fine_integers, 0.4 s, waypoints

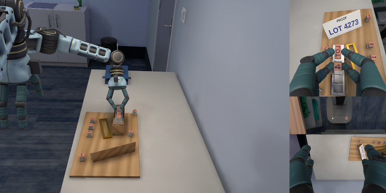R 283 -32 402, 0 0 -100, 0 100 0, 112, tips 19 -66 131, 19 66 131, -19 66 131, -19 -66 131. L 511 375 133, 7 -62 -78, -99 2 -11, 13, tips 19 15 131, 19 -15 131, -19 -15 131, -19 15 131. Camera 508 -535 746, 11 85 -52, 99 -8 8
28330,-3204,40189,2,-31395,30,11170,1857,-6584,13116,1857,6568,13122,-1857,6569,13122,-1857,-6568,13122,51053,37495,13308,18097,-19241,7362,1334,1857,1499,13105,1857,-1456,13120,-1857,-1499,13120,-1857,1530,13135

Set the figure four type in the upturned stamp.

28311,-3232,40192,-4,-31400,24,11170,1857,-6583,13117,1857,6567,13123,-1857,6567,13123,-1857,-6567,13123,51035,37075,12783,18287,-19308,7265,1343,1857,1516,13111,1857,-1515,13075,-1857,-1087,12995,-1857,1086,12990
